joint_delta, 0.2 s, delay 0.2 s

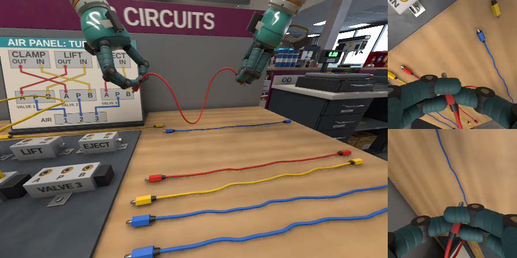R joints 103 62 -85 96 -87 58 64, 578 -128 1025, 37 27 -89, -93 17 -33, 0, tips 0 -9 130, 12 0 128, -12 13 131. L joints 93 60 -72 87 -67 75 18, 523 134 1015, -2 -39 -92, 90 -41 16, 0, tips 0 10 129, 12 0 127, -12 -12 131. Torso joints 475. Base. Head 0 26. Camera 200 0 1058, 90 0 -43, 0 -100 0

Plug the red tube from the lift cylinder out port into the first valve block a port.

R555414490521346461905500t500511493i500495497m500485491 L454520582354631539333500t500493495i500501500m500512493 B500500500
